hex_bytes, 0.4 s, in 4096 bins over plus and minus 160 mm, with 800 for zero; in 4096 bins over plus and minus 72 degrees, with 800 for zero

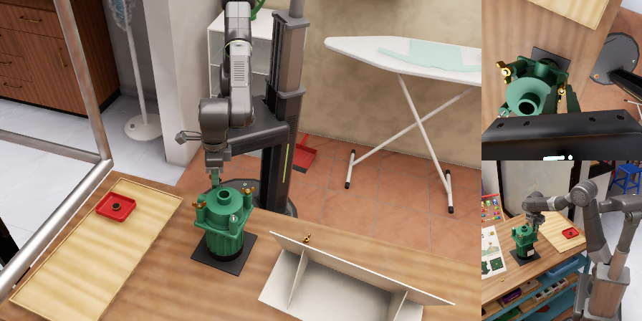R -59 798 797, 0 100 0, -5 0 100, 14. Base. Camera 1037, 1 67 74, 100 -2 0

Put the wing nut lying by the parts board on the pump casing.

808803804800801846C3E800800800
